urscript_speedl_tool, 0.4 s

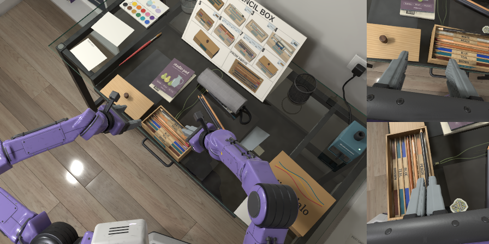R 24 1229 469, -48 73 49, 71 0 70, 6. L -172 1179 503, 46 76 45, 70 0 -71, 63. Base. Camera 2058, 1 93 38, 100 -1 0

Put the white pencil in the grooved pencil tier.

speedl(in_tool([-0.016, 0.000, 0.019, 0.00, 0.00, 0.00]), a=5) # right
rq_move(197) # right
speedl(in_tool([0.000, 0.000, 0.000, 0.00, 0.00, 0.00]), a=5) # left
rq_move(83) # left
set_base([0.000, 0.000, 0.000])
